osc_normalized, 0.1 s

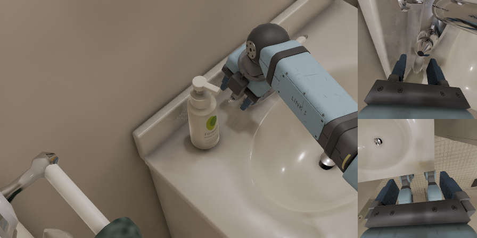R 507 -64 1068, 0 0 -100, 0 -100 0, 94. L 771 262 901, 30 12 -95, -95 -1 -31, 48. Camera 327 716 1740, 48 -32 -82, -67 -73 -11

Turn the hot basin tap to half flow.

[0.000, 0.000, 0.000, 0.000, 0.000, 0.000, -1.00, 0.009, 0.000, -0.011, 0.000, 0.000, 0.000, 0.72]
